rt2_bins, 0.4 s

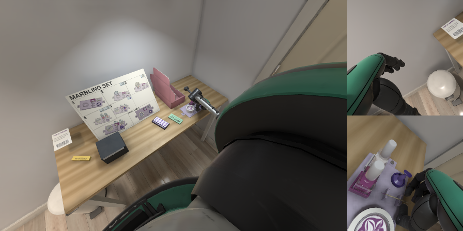R 391 -575 15, -2 0 -100, -9 -100 0, 7, tips 18 31 106, 18 63 108, 6 43 74, -10 40 65, -22 40 59. L 429 447 303, 0 0 -100, -100 0 0, 96, tips 15 12 123, 21 -106 124, 4 -106 125, -13 -107 122, -28 -104 102. Base. Head -39 49. Camera 79 -49 639, 48 -42 -77, -63 -78 3

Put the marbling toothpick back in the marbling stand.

0 122 128 166 128 128 128 201 127 119 128 126 137 128 128 128 128 128 128 128 129 127 129 128 128 128 128 128 128 0 128 128 128 128 128 128 128 128 128 128 128 128 128 128 128 128 128 128 128 128
